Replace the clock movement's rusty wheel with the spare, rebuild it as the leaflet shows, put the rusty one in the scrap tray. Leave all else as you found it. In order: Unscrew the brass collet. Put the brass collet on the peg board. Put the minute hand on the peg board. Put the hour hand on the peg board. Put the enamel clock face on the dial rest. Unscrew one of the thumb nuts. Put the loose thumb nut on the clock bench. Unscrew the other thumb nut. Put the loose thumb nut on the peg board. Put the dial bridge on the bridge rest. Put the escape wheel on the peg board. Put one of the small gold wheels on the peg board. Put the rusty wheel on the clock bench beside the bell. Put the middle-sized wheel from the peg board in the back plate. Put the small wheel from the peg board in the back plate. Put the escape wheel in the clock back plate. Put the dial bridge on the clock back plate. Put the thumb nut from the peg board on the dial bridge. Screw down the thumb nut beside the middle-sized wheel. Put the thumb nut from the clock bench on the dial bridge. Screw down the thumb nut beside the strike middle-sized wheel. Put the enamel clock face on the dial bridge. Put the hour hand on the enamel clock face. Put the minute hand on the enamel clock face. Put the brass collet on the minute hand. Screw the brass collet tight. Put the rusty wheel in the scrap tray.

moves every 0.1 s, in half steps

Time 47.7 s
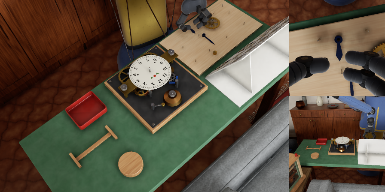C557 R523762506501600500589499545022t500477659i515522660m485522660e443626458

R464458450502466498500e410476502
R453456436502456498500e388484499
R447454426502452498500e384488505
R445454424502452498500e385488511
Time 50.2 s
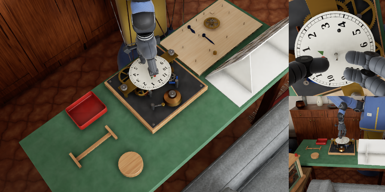C557 R475742440499600505470495595026t500475661i515524662m485523662e378621467

Rt500438512i500562514m500562513
Rt500417498i500581502m500580502
Rt500428486i500572488m500572488
hold
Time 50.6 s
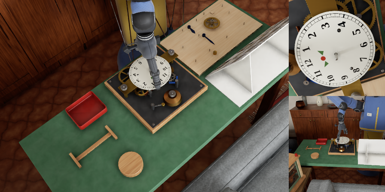C557 R475742440499600505470495595152t500390663i515607667m485606667e378621467

Ri500520489m500520489
hold
Ri500503498
R502504502t500510509i500490507m500490507
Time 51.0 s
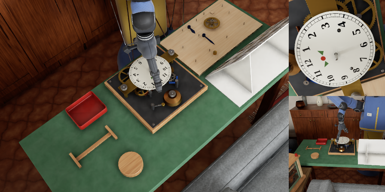C557 R475742440499600505470495595152t500381657i515618660m485617661e378621467

R502518502t500513511i500487509m500487509
R502530500t500513511
R502534500t500506504i500492504m500492505
R502532502t500501501i500495503m500497502
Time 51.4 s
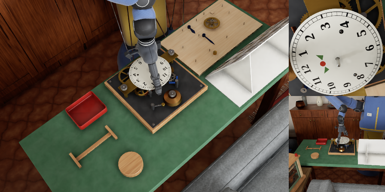C557 R475749439498600505470494595152t500394668i515606669m485605669e379624465

R502528504t500504502i500493504m500495503e489544477
R500520504t500501501i500499501m500499501e485548479
R500510502t500506503i500497501m500496502
Rt500500501i500501499m500501499
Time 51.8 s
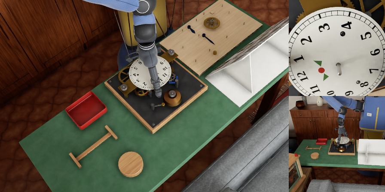C557 R475754439498600505470495595152t500397670i515601671m485601672e378631462

hold
Rt500498499m500502499
Rt500507504i500494504m500492505
Rt500514507i500491506m500489507
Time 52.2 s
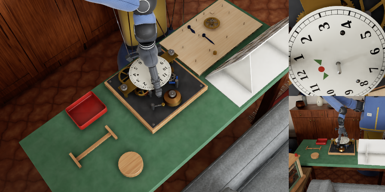C557 R476753439498600505470495595152t500399671i515600672m485599673e378631462

Ri500491507m500489507
Rt500509504i500490505m500498501
Rt500497498i500501499
Rt500499500i500499499m500496501
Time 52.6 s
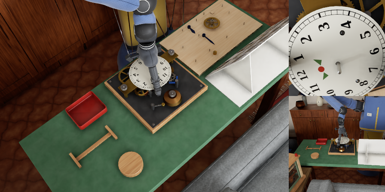C557 R475753439498600505470494595152t500404674i515596675m485596675e378630462

Rt500504502i500498501m500493503
Ri500497501m500494503
Rt500509504i500494503m500492504
hold
Rm500491504
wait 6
R502496504
R502494504
R502490504
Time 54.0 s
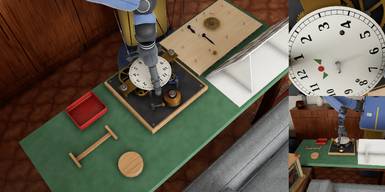C557 R476753439498600505470495595152t500405675i515595676m485594676e378630462

R502486504
R502484502
R500480502
R500476502
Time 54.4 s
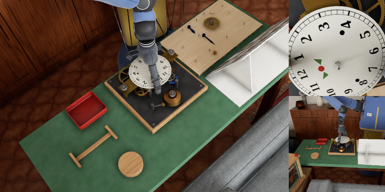C557 R476750439498600505470495595152t500405675i515595676m485594676e378629463

R502474504
R502474504
R502476502
R502478502
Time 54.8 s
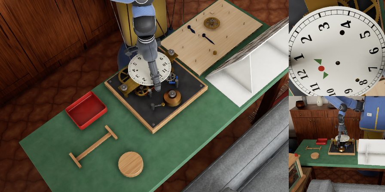C557 R476746440499600505470495595152t500405675i515594676m485594676e377627464

R500484502
hold
hold
hold
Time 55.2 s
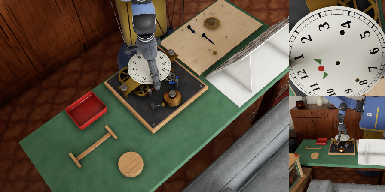C557 R475744439498600505470495595152t500405675i515595676m485594676e377627464

R500484496
R499472488
R495476470500502500500e500492504
R490488452500504500500e502500498
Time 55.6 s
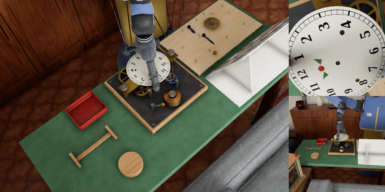C557 R475740436499600505470495595152t500405675i515595676m485594676e377625465

R485498431500506500500e504510492
R482502417498508500500e509514488
R480504409498508500500e515514487
R478504405498508502500e521514485
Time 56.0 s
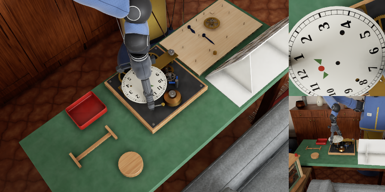C557 R470742415499600506476494597152t500405675i515595676m485594676e379627463

R478504403498510502500t500509504i500496502m500492503e525516483
R478506403498510500500e527518481
R478512403496508500500e531522477
R476516403496508502500e537524476
